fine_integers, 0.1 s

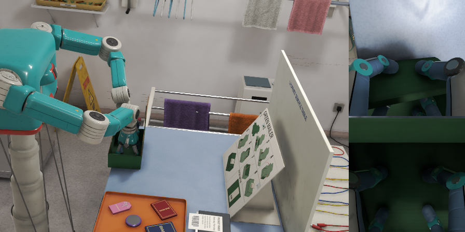R 453 -58 16, 0 1 -100, -67 75 1, 65, tips 0 -40 123, 34 0 123, 0 39 124, -45 0 124. L 467 71 35, 26 -1 -96, 70 68 19, 35, tips 0 23 120, 23 0 120, 0 -25 121, -21 0 120. Base. Camera 481 -1591 1087, 9 87 -49, 99 -5 9
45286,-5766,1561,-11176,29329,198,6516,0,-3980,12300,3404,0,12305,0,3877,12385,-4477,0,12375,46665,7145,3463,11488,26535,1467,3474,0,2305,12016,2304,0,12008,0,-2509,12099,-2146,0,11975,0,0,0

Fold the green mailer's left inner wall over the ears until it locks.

45190,-5853,1318,-11183,29336,90,6561,0,-3903,12279,4004,0,12305,0,3896,12284,-4177,0,12375,46664,7191,3317,11499,26566,1498,2004,0,2061,11921,1535,0,11732,0,-1570,11789,-1467,0,11729,-5,0,2
